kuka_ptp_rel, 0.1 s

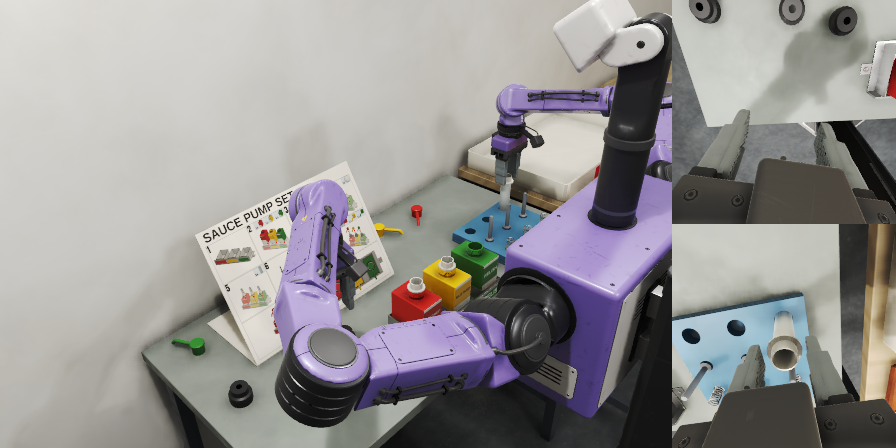R joints 125 70 47 89 -49 -97 44, 506 -465 121, 0 0 -100, -2 -100 0, 44. L joints 153 72 42 127 -33 -111 68, 387 290 219, 0 0 -100, -26 -97 0, 68. Torso joints 717. Base. Camera -245 817 925, 63 -56 -54, -69 -72 -7

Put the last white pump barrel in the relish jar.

R: PTP_REL {A1 0.05, A2 0.04, A3 -0.01, A4 0.07, A5 -0.02, A6 -0.03, A7 0.05}
R: GRIP(27.9)
L: PTP_REL {A1 0.05, A2 0.07, A3 -0.02, A4 0.04, A5 0.01, A6 -0.06, A7 0.03}
